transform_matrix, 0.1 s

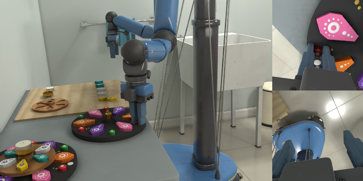R 362 -318 879, 0 0 -100, -17 -99 0, 94. L 254 626 830, 0 0 -100, 80 -60 0, 16. Base. Camera 267 1516 1207, -1 -95 -30, -100 3 -6
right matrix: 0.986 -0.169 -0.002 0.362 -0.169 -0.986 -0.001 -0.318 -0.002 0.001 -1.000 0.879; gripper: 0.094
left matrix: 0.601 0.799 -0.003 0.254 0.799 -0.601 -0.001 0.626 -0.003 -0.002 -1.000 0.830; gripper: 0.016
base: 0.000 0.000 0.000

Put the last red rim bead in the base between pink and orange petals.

right matrix: 0.986 -0.169 -0.002 0.363 -0.169 -0.986 -0.001 -0.318 -0.002 0.001 -1.000 0.879
left matrix: 0.601 0.799 -0.003 0.254 0.799 -0.601 -0.002 0.626 -0.003 -0.002 -1.000 0.830; gripper: 0.042
